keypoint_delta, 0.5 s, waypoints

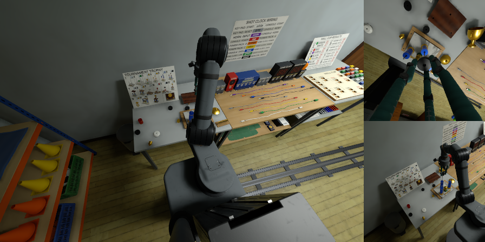R 119 572 624, 0 100 0, 1 0 100, 40. Base. Head -17 56. Camera 1614, 0 83 56, 100 0 0

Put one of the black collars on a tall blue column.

R500508501500500504500500495 B500500500
